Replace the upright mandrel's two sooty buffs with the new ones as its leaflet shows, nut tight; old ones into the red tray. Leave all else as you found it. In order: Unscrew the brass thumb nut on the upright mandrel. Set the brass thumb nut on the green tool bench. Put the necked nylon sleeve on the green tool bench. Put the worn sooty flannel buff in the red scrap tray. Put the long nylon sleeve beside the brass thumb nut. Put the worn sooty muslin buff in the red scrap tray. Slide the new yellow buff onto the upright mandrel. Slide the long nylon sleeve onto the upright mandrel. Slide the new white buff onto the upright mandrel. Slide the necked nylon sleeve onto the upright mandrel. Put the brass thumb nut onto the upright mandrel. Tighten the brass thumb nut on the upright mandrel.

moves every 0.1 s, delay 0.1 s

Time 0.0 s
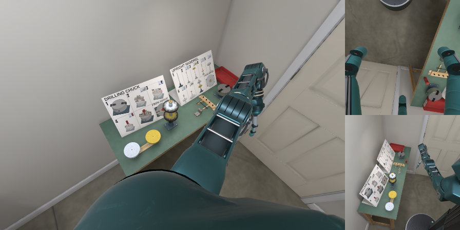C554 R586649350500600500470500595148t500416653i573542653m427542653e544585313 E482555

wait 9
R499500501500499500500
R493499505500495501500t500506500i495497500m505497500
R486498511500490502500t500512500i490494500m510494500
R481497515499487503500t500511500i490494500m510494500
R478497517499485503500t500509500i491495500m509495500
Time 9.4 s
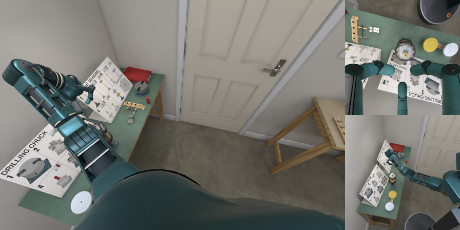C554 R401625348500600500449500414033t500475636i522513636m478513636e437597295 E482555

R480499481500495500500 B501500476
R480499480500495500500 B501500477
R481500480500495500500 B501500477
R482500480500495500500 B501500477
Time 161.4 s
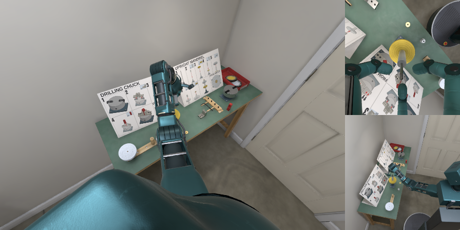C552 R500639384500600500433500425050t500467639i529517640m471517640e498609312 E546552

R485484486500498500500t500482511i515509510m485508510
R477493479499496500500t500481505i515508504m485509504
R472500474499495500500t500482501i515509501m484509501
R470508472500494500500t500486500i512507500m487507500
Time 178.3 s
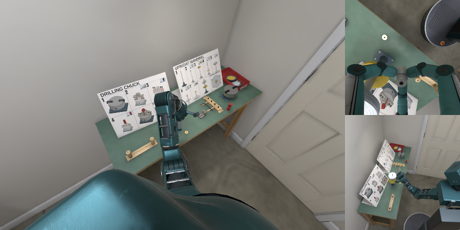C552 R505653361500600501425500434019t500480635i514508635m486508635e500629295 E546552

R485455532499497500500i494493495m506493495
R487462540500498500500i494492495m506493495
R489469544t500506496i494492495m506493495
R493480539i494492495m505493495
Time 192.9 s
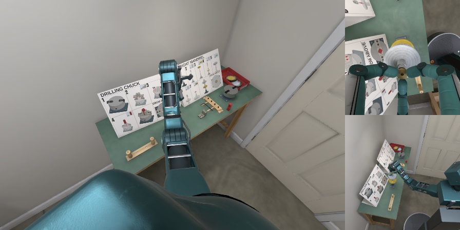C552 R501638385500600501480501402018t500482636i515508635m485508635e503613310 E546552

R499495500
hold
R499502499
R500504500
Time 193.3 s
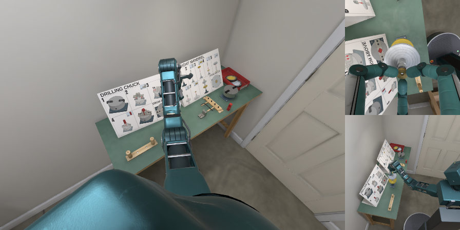C552 R501637385500600500480500402018t500482636i515508635m485508635e503613310 E546552

R500506500
R500505500
R500504500
hold
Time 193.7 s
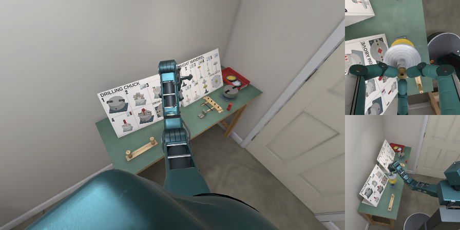C552 R501639385500600501480501402018t500482636i515508635m485508636e503613310 E546552

hold
R500502500499522500500t500510495i487493491m514493490
R501502500499544500500t500518488i478488480m523487479
R501502500500554500500t500523482i472484470m528484469
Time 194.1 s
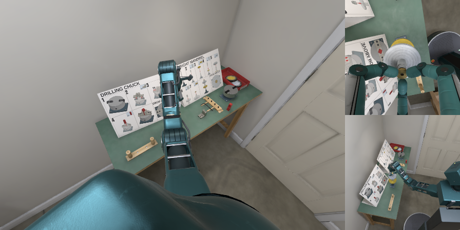C552 R500639385500600500461500408018t500482636i515508635m485508636e500611311 E546552

R501502500500555500500t500523481i472484469m529484468
R501502500499555500500i471484468m529484467
R501502500499554500500t500524480m529484467
R501502500499549499500t500524481m529484467
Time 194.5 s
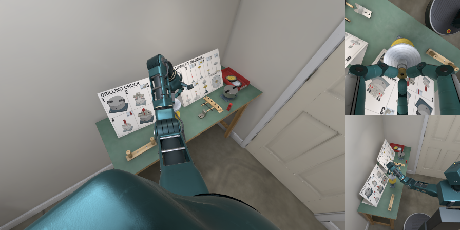C552 R501639385499600501412500453018t500482636i515508635m485508636e496604315 E546552

R501502500499543499500t500522483i473485472m527485471
R502502500499529500500t500511493i486492489m515492489
Rt500499500i499500500m501500500
R502502500500492501500i501500500m499500500
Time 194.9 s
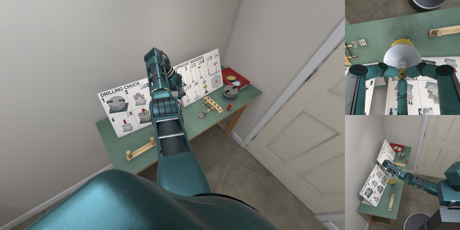C552 R501639385501600500401501512018t500482636i515508636m485508636e495585322 E546552

R502502500500474500500t500498500i502501500m498501500
R502502499500461500500t500497500i502501500m497502500
R501501499500452500500t500495500i503502500m496502500
R501500500500446500500i503502500m496502500
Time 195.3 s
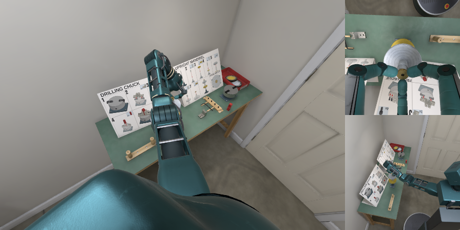C552 R501639385500600500404500474023t500480636i516509636m483510636e496601316 E546552

R501499500500445500500t500498500
R501500500501446500500t500506501i497498501m503498501
R501500500501446500500t500506501i497498501m503498501
R501500500501456500500i496498501m504498501
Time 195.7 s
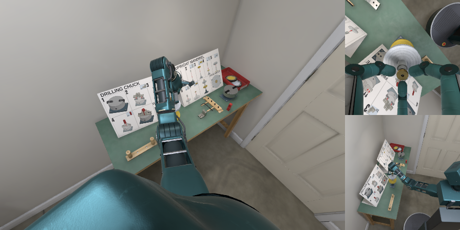C552 R501639385500600500450500413024t500480636i517510636m482510636e501612311 E546552

R501499500501476500500t500499500i496498500m504497500
R500500499500502500500t500507495i489494492m511493492
R500501499499529500500t500516487i479488480m522487479
R500501500499547501500t500516488i480488480m522487479
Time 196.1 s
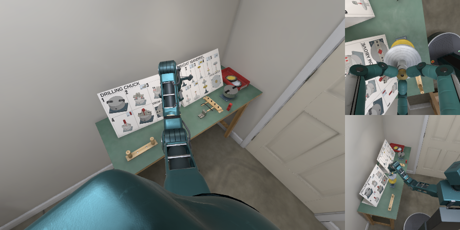C552 R501639385500600501470501405018t500483636i514508636m484509637e501612311 E546552

R500501500500554500500t500517488i479488480
R500501500500555500500m523487479
R500501501500555499500t500517487i478487479m523487477
R500501501500552499500t500518487m524486477
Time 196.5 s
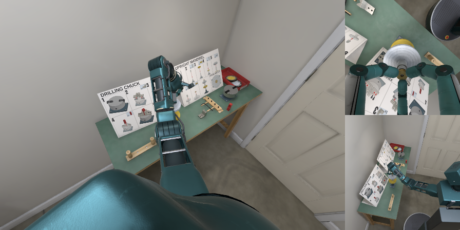C552 R501639385499600501413500451018t500483635i514508636m484509637e496602316 E546552

R501501501500547500500i477487478
R501501501500538500500t500513491i483490485m519489484
R501501501500522500500t500504497i494497496m506496496
R501501501500504500500t500499500i501500500m499500500
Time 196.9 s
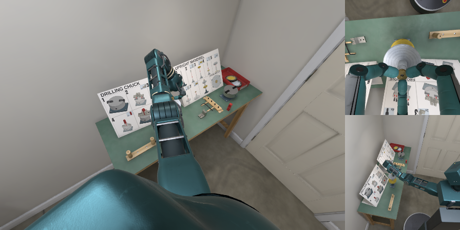C552 R501639385501600501401501511018t500483635i514508636m484509637e495587322 E546552

R501501501500484501500t500498500m499501500
R501501501499468501500t500497500i502501500m498501500
R501501500499456500500t500497500i502501500m497502500
R501500500500449500500t500497500i504502500m496502500
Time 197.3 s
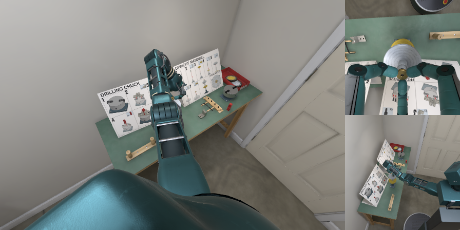C552 R501639385500600500401500484022t500480635i516509636m483510637e495598318 E546552

R501500500501446500500
R501500500501446500500t500502501i499500501m502499500
R501500499500446500500t500505501i497498501m505497500
R500500499500447500500
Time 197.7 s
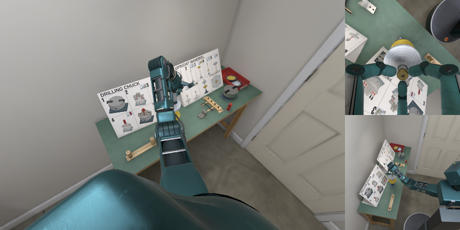C552 R501639385500600500440500420025t500480636i518510636m481511637e500611311 E546552

R501500500501463501500t500504501i495497500m505497500
Rt500502498i496498497m504498497
R500501499500514500500i496498497m505497496
R500502499499538500500
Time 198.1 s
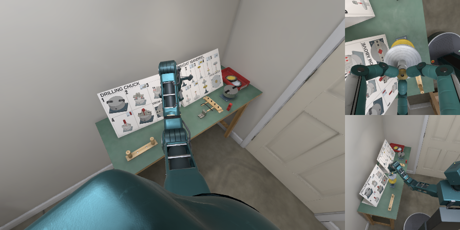C552 R501639385500600501477501403018t500483636i514508636m484509637e502613310 E546552

R500501500499552500500i498499499
R500501500500555500500m504498497
R500501501500555500500
R500501501500554500500
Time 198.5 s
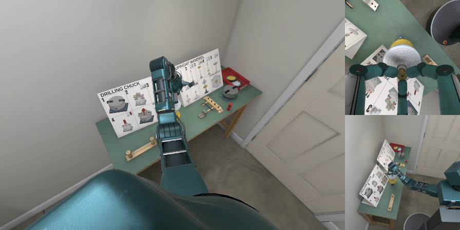C552 R501639385500600501419500442018t500482635i514508635m484509636e497604315 E546552

R501501501500550499500
R501501501499544499500
R501501501499532500500t500501500i499499500m502499499
R501501501500516500500t500499500i499500500m500500501
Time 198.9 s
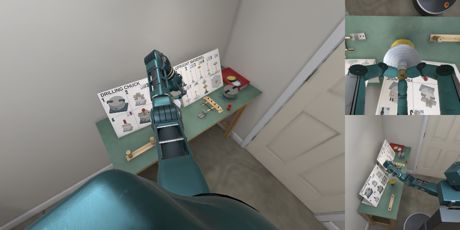C552 R501639385501600500400501506018t500483635i514508635m484509636e495587322 E546552

R501501501500496500500i501500500m499501500
R501501501500476500500t500498500i502501500m498501500
R501501500500462501500t500497500i502501500m497502500
R501501500500453501500t500497500i502501500m497502500
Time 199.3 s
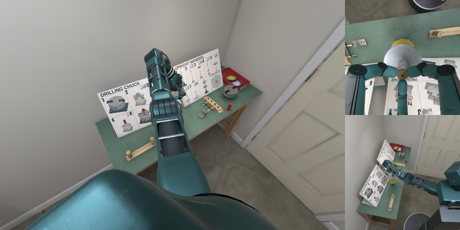C552 R501639385501600500400501493021t500481635i516509636m483510636e495596319 E546552

R501500500500448500500i503501500
R500500499500446500500t500498500i503502500
R500500499501445500500t500504501i497498501m503498500
R501500500501446500500i497498501
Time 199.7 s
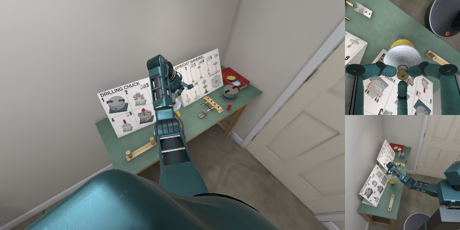C552 R501639385500600500431500427027t500478635i519511636m481511636e499610312 E546552

R501500500501452500500t500505501i496498501m504498501
R501500500500471500500t500499500i496498500m504498500
R501500500500496500500t500502498i495497497m504498497
R500501499500525500500i496498497
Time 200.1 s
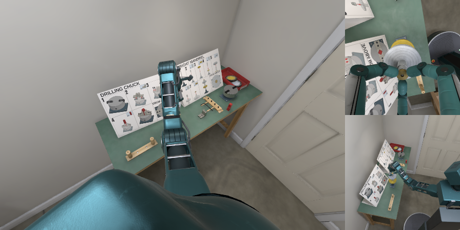C552 R501639385500600501479501402019t500482636i515508637m484509637e502613310 E546552

R500501500500545500500
R500501500500553501500m503498498
R500501501500555500500
R500501501499555500500
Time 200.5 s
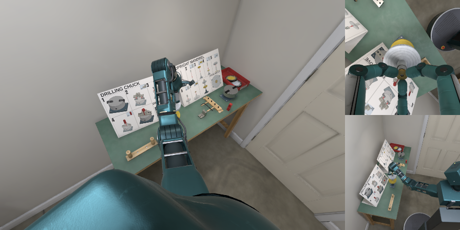C552 R501639385499600501426500432018t500482635i514508636m484509636e497607314 E546552

R500501501499553499500
R501501501500548499500
R501501501500541499500i498499499m502499499
R501501501500525500500t500501500i499499500m501499500
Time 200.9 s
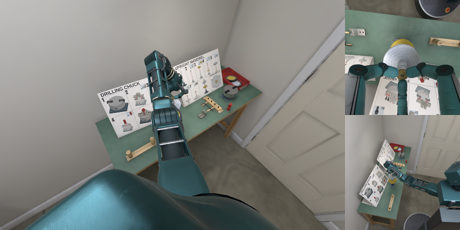C552 R501639385500600501400500498018t500483635i514508636m484509635e495590321 E546552

R501501501499508500500t500499500i500500501m499500500
R501501501499488501500t500498500i501501500m499501500
R501501501500471500500t500497500i502501500m498501500
R501502500500459500500t500497500i502501499m497502500
